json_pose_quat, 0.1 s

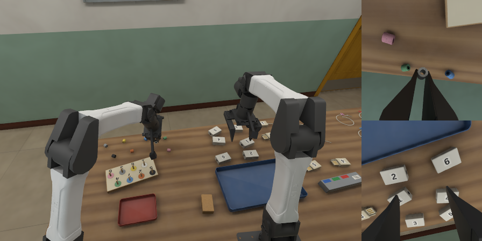R 395 -296 919, 1 2 -100, 0 100 2, 75. L 477 62 848, 47 -11 -88, 14 99 -4, 15. Camera -76 -7 1453, 75 -6 -66, -8 -100 0
{"right": {"position": [0.395, -0.296, 0.919], "rotation": [0.007, 0.001, 1.000, 0.011], "gripper": 0.075}, "left": {"position": [0.477, 0.062, 0.848], "rotation": [0.246, 0.062, 0.966, -0.039], "gripper": 0.015}}

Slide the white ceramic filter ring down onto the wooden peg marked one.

{"left": {"position": [0.465, 0.069, 0.858], "rotation": [0.196, 0.020, 0.978, -0.062], "gripper": 0.014}}
